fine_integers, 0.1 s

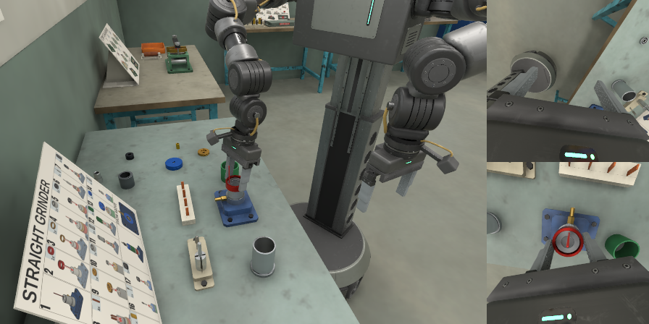R 581 -12 96, 17 -3 -99, -18 -98 0, 55. L 482 338 183, 0 -1 -100, 94 -34 0, 110. Base. Camera 1065 455 607, -62 -56 -55, -68 73 2
58109,-1190,9597,31034,-2809,2692,5518,48220,33762,18263,25725,17968,-77,11000,0,0,0

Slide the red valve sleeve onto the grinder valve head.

58126,-1175,8978,31042,-2815,2689,5100,48215,33747,18270,25726,17969,-75,11000,15,0,-4
